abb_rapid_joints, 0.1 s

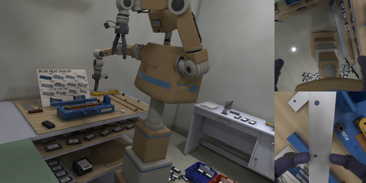R joints 67 89 -83 103 -74 -4 37, 242 -552 151, 0 0 -100, 42 91 0, 29, tips 0 -24 131, 0 22 130. L joints 159 -8 -130 79 -49 75 -89, 342 59 524, 0 0 -100, 0 -100 0, 126, tips 0 75 146, 0 -74 147. Torso joints 650. Base. Camera 720 943 600, -49 -83 -25, -87 47 15
T_ROB_R: MoveAbsJ [66.8,89.4,-82.9,102.8,-74.3,-4.0,37.4], vmax, fine, tool0;
T_ROB_R: g_MoveTo 29.3;
T_ROB_R: Set_thumb [0.0,-24.0,130.6];
T_ROB_R: Set_index [0.0,21.9,130.4];
T_ROB_L: MoveAbsJ [158.9,-8.3,-130.1,79.5,-49.5,75.5,-89.0], vmax, fine, tool0;
T_ROB_L: g_MoveTo 126.1;
T_ROB_L: Set_thumb [0.0,74.6,146.0];
T_ROB_L: Set_index [0.0,-74.0,146.5];
Set_torso [649.8];
Set_base [0.0,0.0,0.0];

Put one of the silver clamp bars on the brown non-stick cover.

T_ROB_R: MoveAbsJ [71.2,80.9,-85.3,101.1,-76.9,-5.7,32.8], vmax, fine, tool0;
T_ROB_R: g_MoveTo 14.4;
T_ROB_R: Set_thumb [0.0,-11.7,124.4];
T_ROB_R: Set_index [0.0,2.8,120.4];
T_ROB_L: MoveAbsJ [158.4,-7.8,-129.4,80.4,-49.7,74.3,-88.6], vmax, fine, tool0;
Set_torso [654.2];
